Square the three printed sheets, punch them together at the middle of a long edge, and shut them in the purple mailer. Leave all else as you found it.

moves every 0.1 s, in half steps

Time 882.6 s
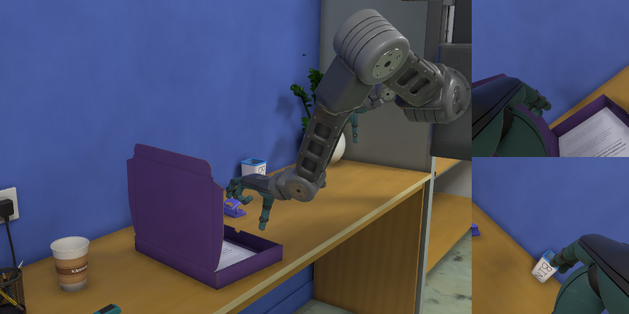C513 R590592719476597510411474537096t515488623i524606624m506606625r490540566e707587703 L508609569465587536561550438096t515512623i524394624m506394625r490460566e557508485

Le523528468
L501500497e522528472
Le521526475
Le520526477
L500500500e520524477
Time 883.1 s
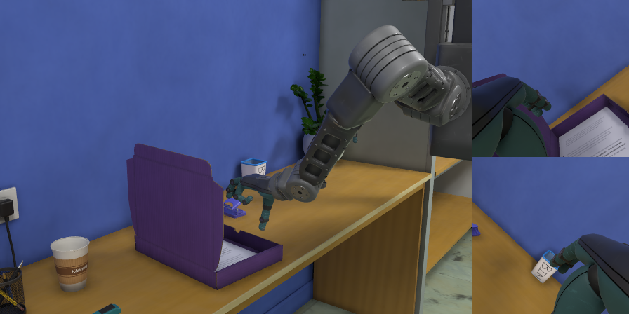C513 R590592719476597510411474537096t515488623i524606624m506606625r490540566e707586703 L508609569465587536560550438096t515512623i524394624m506394625r490460566e563515478

Le520526480
Le517522484
L500502500e517524484
Le517522484
Le516524486
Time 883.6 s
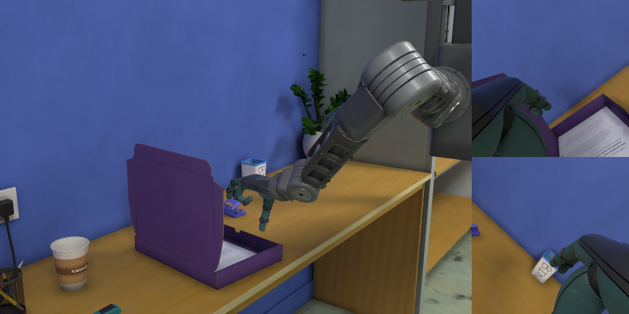C513 R590592719476597510411474537096t515488623i524606624m506606625r490540566e707587703 L508610569465587536560550438096t515512623i524394624m506394625r490460566e567521474

Le516520486
R493498503t500509501i500490501m500490500 L501496513497502499500t500486501i500513501m500510500e509522491
R475492513498496496500t500512501i500488501m500488500 L506488548493508494500t500483501i500515501m500512500e486520504
R458488524499492494500t500515501i500487500m500488500 L511480581488516492500i500513501m500512500
R452482529499492494500t500513500i500488500m501488500 L513476595485520491500t500488500i500511500m500512500
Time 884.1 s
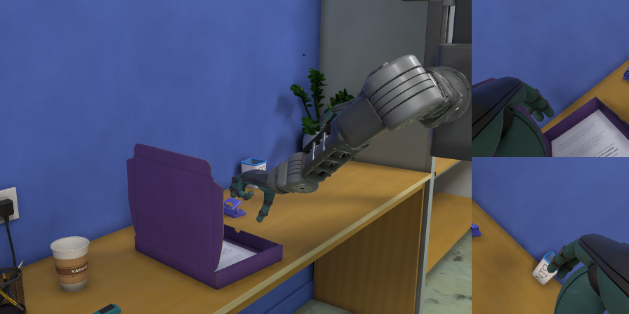C513 R586591721478597509409476535080t515500624i524594625m506595625r490540566e702586707 L509608577469589534558546433074t515497624i523409625m506405625r490460566e565526474

R454486525499492494500t500513500i500487500m501488500 L515478590486518493500t500485500i500511500m500512500
R459488521498494495500t500513500i500487500m500488500 L516480583488516492500t500486500i500510500m500512500
R459488521498494495500t500512500i500489500m500488500 L513480582488516492500t500495500i500510500m500512500
R457486522498494496500t500504500i500498500m500498500r500500499 L511478581488516492500t500498500i500505500m500505500
R456486524500492496500t500498500i500499500m500499500r500500499 L512478585488518492500t500498500i500504500m500505500
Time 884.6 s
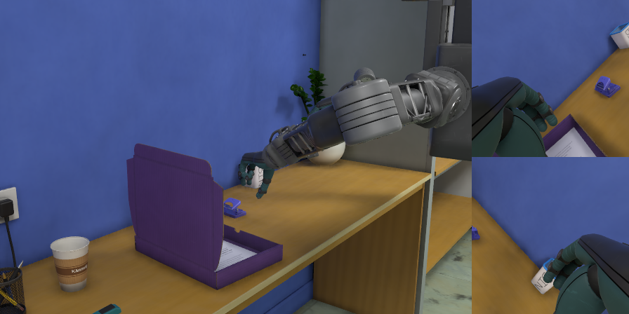C513 R575587727483598507406481530045t515517624i524577625m506578625r490540566e688584712 L513603598480594527550533420045t515483624i523424626m506423625r490460566e554537481

R453486526499492494500t500499500i500499500m500499500r500501500 L517478595485520491500t500496499i500503499m500502499r500500499e456636557
R445484529499490492500t501514498i499491499m500491498r500500499 L519476610484524490500t500501500i500501500m500502500r500499500e445638591
R440482532497490493500t500504500i500497500m500496500r500500501 L522472620482526489500t500494499i500504499m500504499r500500499e437618621
R438482533497490493500t501512498i500494499m500494499r500500499 L523472617482528489500t500501500i500499500m500501500r500500501
R441482534499490492500t499496501i501503501m500501501r500500501 L531470611481532491500
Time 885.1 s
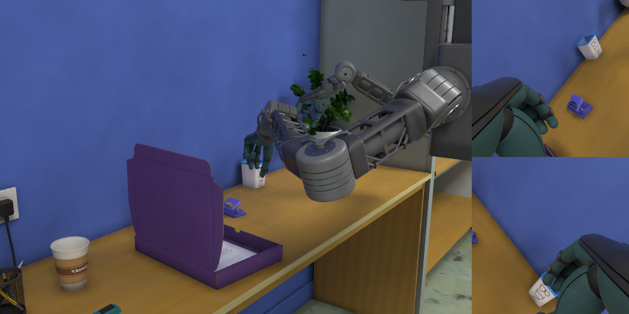C513 R563584733488599504404487523035t515523624i523572625m506573625r490540566e670581715 L517598620491598517537519409037t515479624i523428625m506426625r490460566e540567504

R442482531499490492500 L535472601484536494500t500502501
R442482531499490494500 L537474580488536497500
R442482531499492494500i500501500 L535478557492536497500
R442484531499492492500t500499500 L533482540495534498500
R442482531499490492500 L533482533497534499500
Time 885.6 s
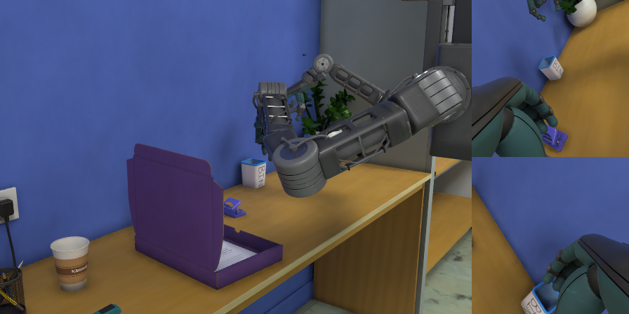C513 R547579741496600501401496514039t515520625i524574626m506574625r490540566e650572716 L527591641499600507505507400040t515481625i523426625m506426625r490460567e532572529

R440482532499490492500 L534482531498534501500
R447484529498492495500 L537482527498536501500
R468492517 L540484526496538500500
L541482523496540500500
R503502501502500499500 L544480524498542501500
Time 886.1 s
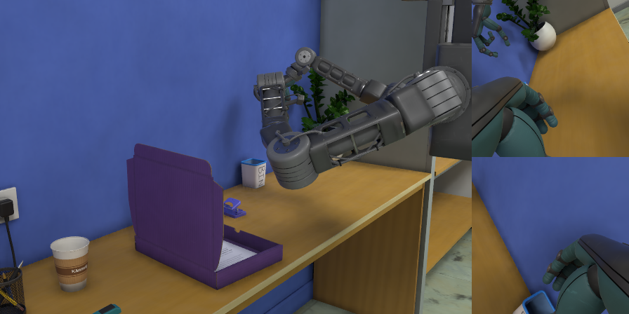C513 R537576746500600499400500509040t515520625i524574626m506574625r490540566e637563713 L535587647500600504476504403040t515481625i523426625m506426625r490460567e530571540

R502500499 L543482522498542501500
L541480523498542501500
L541482523498542501500
L544480524498542501500
L544482524498540501500
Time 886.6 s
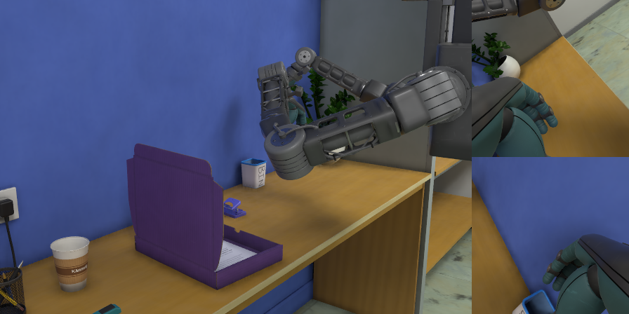C513 R537576746500600500400500508040t515519625i524574626m506574625r490540566e637563714 L545582653500600503443502418040t515481625i523426625m506426625r490460567e530569553

L542480525498540501500
L542482525496542502500
L544482524496542502500
L538484520498536501500
L523490512499522498500
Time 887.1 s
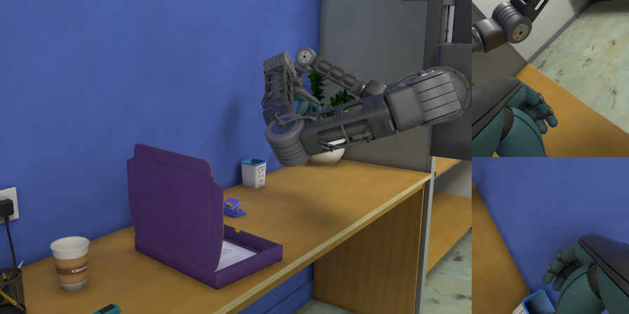C513 R537576747500600500400500509040t515519625i524574626m506574625r490540566e637563714 L557577659500600501416500446040t515481625i523426625m506426625r490460567e532565568

hold
L500500500
hold
hold
R500494500e500494500 L500494500e497488497
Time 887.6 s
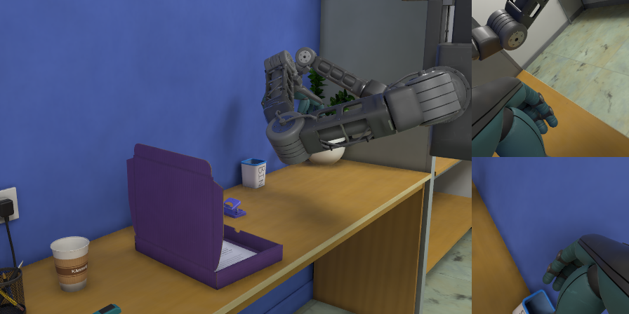C513 R537576746500600500400500509040t515519625i524574626m506574625r490540566e637563714 L558576660501600500414501449040t515481625i523426625m506426625r490460567e532565569

R500480500e500480500 L500480500e497472497
R500460500e500462500 L500460500e497458499
R498448501e500452500 L498448501e501452502
R498444501e498448501 L500444500e500450504
R500450500e500452500 L500450500e499454503
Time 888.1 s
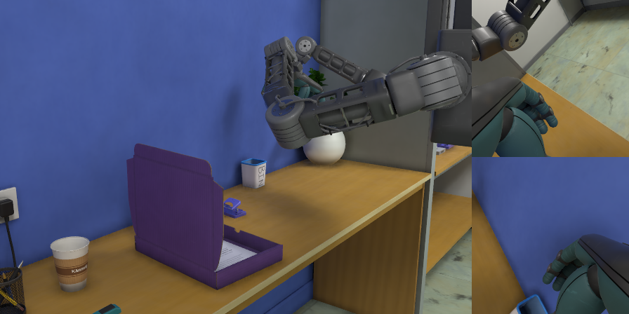C513 R537565746500600500400500509040t515519625i524574626m506574625r490540566e637554714 L558566660501600500414501449040t515481625i523426625m506426625r490460567e532555569

R500458500e500458500 L500458500e500458500
R500472500e504466498 L500472500e501464497
R500488500
hold
hold
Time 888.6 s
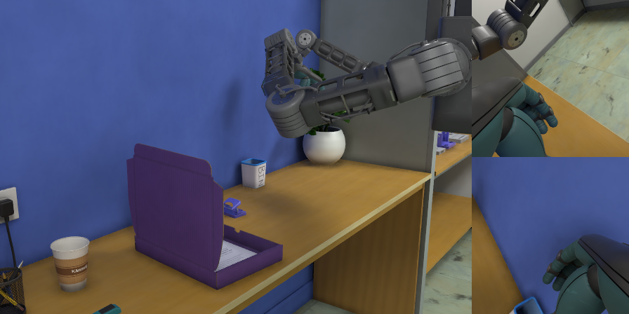C513 R537560746500600500400500508040t515519625i524574626m506574625r490540566e637547714 L558561660501600500414501449040t515481625i523426625m506426625r490460567e532548569

hold
hold
hold
B500505506
B501514516
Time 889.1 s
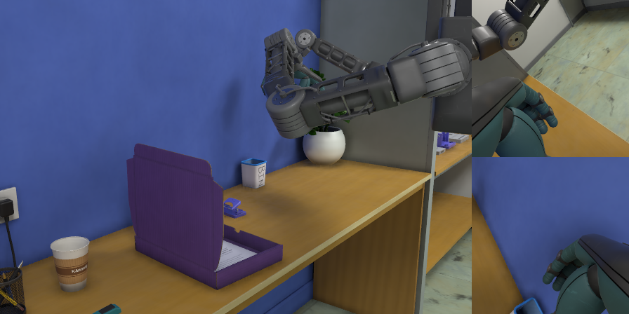C513 R536560745500600500400500508040t515519625i524574626m506574625r490540566e636547713 L557561659501600500415501448040t515481625i523426625m506426625r490460567e532548568

B502527531
B503540545
B505551557
B508559566
B511565572
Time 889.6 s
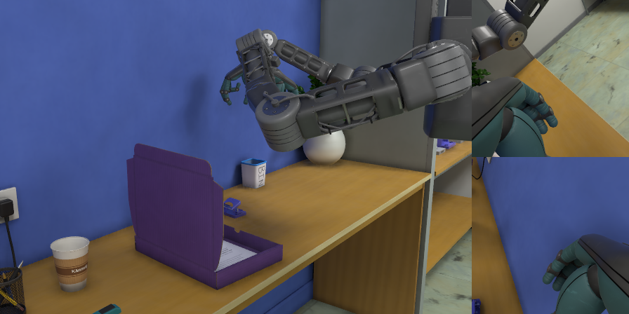C513 R495560704500600500401500490040t515519624i524574626m506574625r490540566e604547694 L531561623500600500425501433040t515481625i523426625m506426625r490460567e524548534

B515568577
B519568578
R500500500 B522564576
B523559570
B523551563
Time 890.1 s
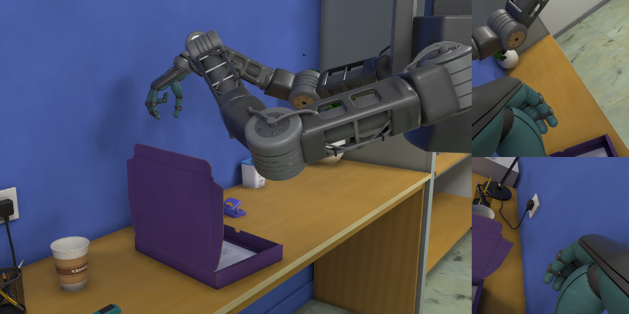C513 R448560643500600500406500467040t515519625i524574626m506574625r490540566e553547655 L503561573500600501443501418040t515481625i523426625m506426625r490460567e517548479

L503502501498500501500 B521541553
B518530541
L502500505 B512519527
B506509513
hold
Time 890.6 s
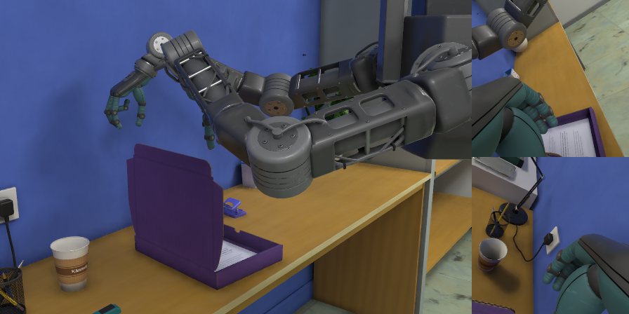C513 R427560608500600500411500455040t515519624i524574626m506574625r490540566e530547633 L490561545500600500454500411040t515481625i523426625m506426625r490460567e516548455

hold
hold
hold
hold
hold
hold
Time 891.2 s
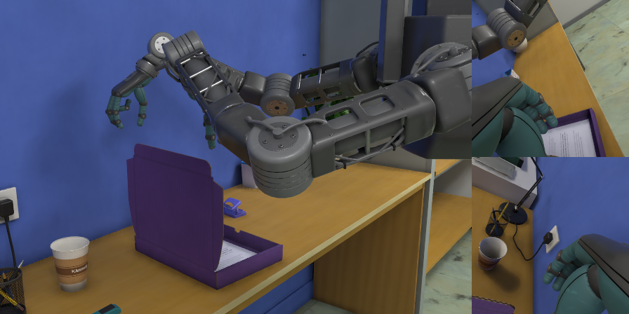C513 R428560609500600500411500455040t515519624i524574626m506574625r490540566e530547633 L491561546500600500454500411040t515481625i523426625m506426625r490460567e516548455

R500528500 L499528503
R501558502 L497558503
R503578503500502500500 L498578505500502500500
R503574503 L498574505
R500568504 L498570505500502500500
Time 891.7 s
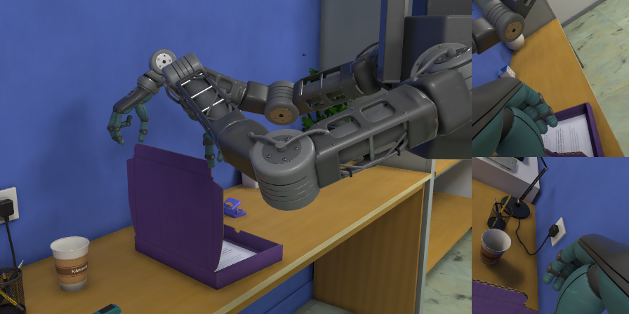C513 R428571609500600500410500455040t515519624i524574626m506574625r490540566e533553634 L490572546500600500454500411040t515481625i523426625m506426625r490460567e519554455

R499564503 L497564503
R501558502500502500500 L498560501
R502554499 L500554500
R500550500 L499552498
R500548500 L500548500
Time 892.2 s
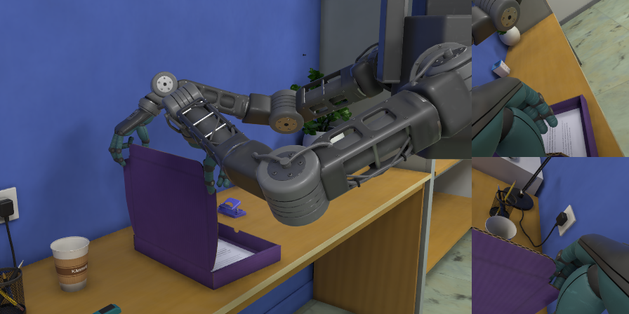C513 R428587610500600500410500456040t515519625i524574626m506574625r490540566e536559633 L490588547500600500453500412040t515481625i523426625m506426625r490460566e522560454

R500532500 L500532500
L500514500
Lr500500499
hold
hold
hold
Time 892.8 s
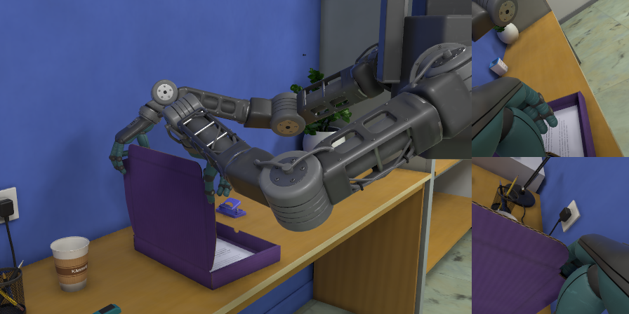C513 R428591610500600500410500456040t515519625i524574626m507574625r490540566e536561633 L490592547500600500453500412040t515481625i523426625m506426625r490460566e523562454

hold
R500498500
Lr500500501
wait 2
R498500505t500505500i500494500m500495500 L496500500500502500500t500494499i500504500m500504500
R495500509500502500500 L493500499500504500500
R494498511500504500500i500498499m500498499 L488500499500504500500t500499500i500504500m500504500
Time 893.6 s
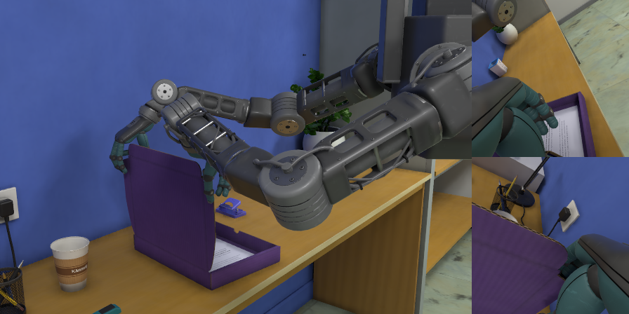C513 R428591610500600500410500457033t515523625i524570626m507571625r490540566e536560633 L489592547500600500452500412035t515479624i523429625m506429625r490460566e522561455

R494500511500504500500t501512497i499496498m500496498r500500498 L490500498500504500500t500497500i501500500m501500500r500500499
Rt502523493i499489497m499489496r500500497 L493500499t501486497i500504499m500504498r500500497
R499500503500502500500t502522493i499489498m499489497r500500497 Lt502474492i499510497m500509496
Rt501512496r500500497 Lt503468488i498514496m499513495r500500497
Rt499485505i501502502m501506503r500500502 Lt503481493i499507498m500507498r500500497
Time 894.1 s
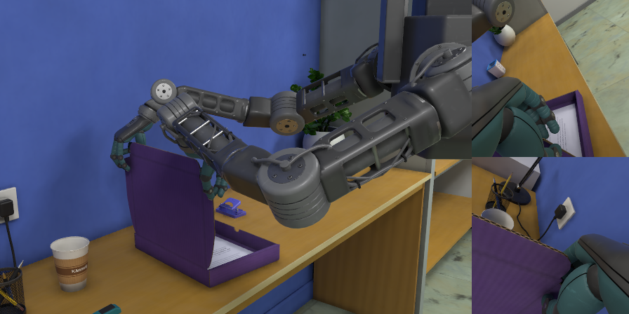C513 R427591612500600500409500459002t516544619i523559623m506563623r490540563e536560633 L488592547500600500450500413007t516460620i523439622m506438621r490459564e522561455

Ri501503503r500500503 Lt502486495i499506499m500506499
Ri501501502 Lt502488495i500505499m500506498r500500497
Ri500497501 Lt501490496m500508497r500500497
Ri500495500 Lt501487495i499508498m499512496
Ri500494500 Lt500494499i499506499m500504501r500499497
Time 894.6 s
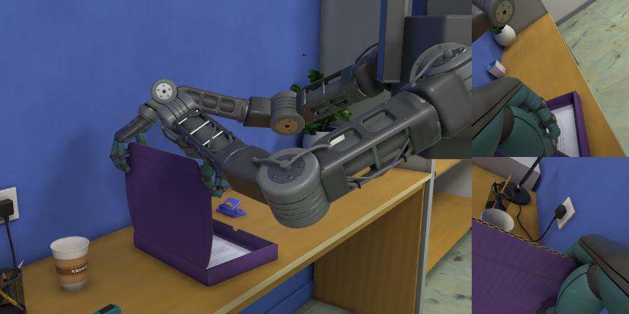C513 R427591612500600500409500459021t515528624i524559626m507568625r490540566e536560633 L488592547500600500450500413000t517451617i523443622m506446620r490459559e522561456

Ri500494500 Lt501493498i499507499m500504501
Ri500494500 Lt498510506i501498502m501496505r500501508
Rt500505499i499497499m499497499 Lt498509506i501499502m501498504
Rt501518495i498492496m499491497r500500498 Lt498507505i501500502m500500503r500501507
Rt503530489i497487493m499485494r500500497 Lt499500502i500503501m500504501
